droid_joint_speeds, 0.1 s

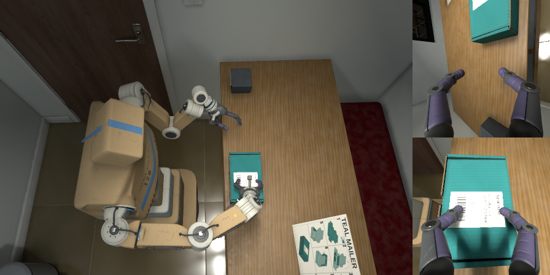R joints 87 8 -96 47 -51 29 139, 534 -20 89, 6 65 -76, 100 -5 3, 70, tips 0 -43 146, 0 43 146. L joints 24 -8 2 130 28 -114 -31, 464 230 175, 64 -30 -71, -74 1 -67, 65, tips 0 41 146, 0 -40 147. Torso joints 455. Base. Camera 374 -397 1501, -2 39 -92, 100 0 -3

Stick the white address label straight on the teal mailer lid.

[0.06, 0.07, 0.08, 0.15, -0.08, -0.06, 0.05, 0.77, 0.000, 0.103, -0.021, 0.000, -0.146, -0.040, 0.00, 0.00, 0.00, 0.01, 0.00, 0.00, 0.00, 0.48, 0.000, 0.000, 0.000, 0.000, 0.000, 0.000, 0.000, 0.000, 0.000, 0.00]
